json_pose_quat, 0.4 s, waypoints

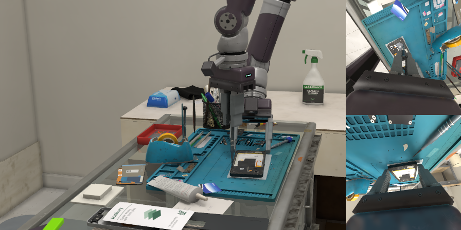R 401 75 27, -8 59 -80, -99 -15 0, 74. L 416 201 132, -1 0 -100, 86 -50 -1, 14. Base. Camera 121 1414 486, 33 -91 -26, -94 -33 -3
{"right": {"position": [0.401, 0.075, 0.027], "rotation": [0.208, -0.718, 0.620, 0.238], "gripper": 0.074}, "left": {"position": [0.416, 0.201, 0.132], "rotation": [0.002, -0.867, -0.499, 0.002], "gripper": 0.014}, "base": [0.000, 0.000, 0.000]}

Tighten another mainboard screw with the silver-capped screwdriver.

{"right": {"gripper": 0.068}, "left": {"position": [0.419, 0.202, 0.135], "rotation": [0.002, -0.662, -0.750, 0.003], "gripper": 0.000}}
